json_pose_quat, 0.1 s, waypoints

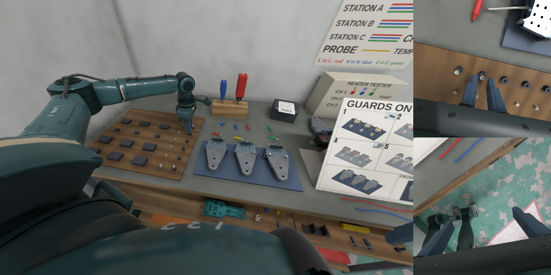R 346 -320 109, 0 0 -100, 0 -100 0, 110. L 493 351 52, 1 0 -100, -96 -29 -1, 18. Base. Head 29 43. Camera 101 41 452, 64 36 -68, 49 -87 0
{"right": {"position": [0.346, -0.320, 0.109], "rotation": [0.000, 1.000, -0.001, 0.001], "gripper": 0.110}, "left": {"position": [0.493, 0.351, 0.052], "rotation": [0.005, -0.804, 0.594, -0.004], "gripper": 0.018}, "base": [0.000, 0.000, 0.000], "head": [0.513, 0.751]}

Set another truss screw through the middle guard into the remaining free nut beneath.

{"right": {"position": [0.346, -0.320, 0.110]}, "left": {"position": [0.494, 0.350, 0.043]}, "base": [0.000, 0.000, -0.001], "head": [0.507, 0.751]}
